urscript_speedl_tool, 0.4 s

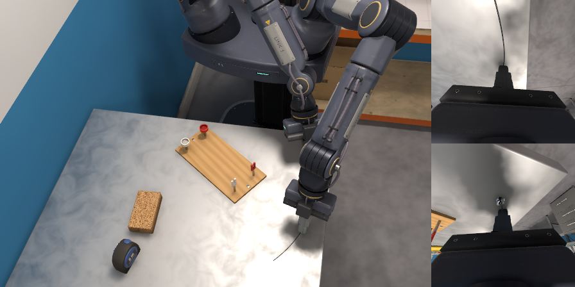R 150 1063 739, 7 88 -46, 99 0 16, 0. L 113 1064 537, -13 96 -24, 87 0 -49, 0. Camera 1879, -8 79 60, 100 10 0

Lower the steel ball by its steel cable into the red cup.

speedl(in_tool([-0.025, -0.036, -0.090, -0.06, 0.03, -0.11]), a=5) # right
rq_move(255) # right
speedl(in_tool([-0.021, -0.021, -0.095, -0.05, -0.02, -0.10]), a=5) # left
rq_move(254) # left
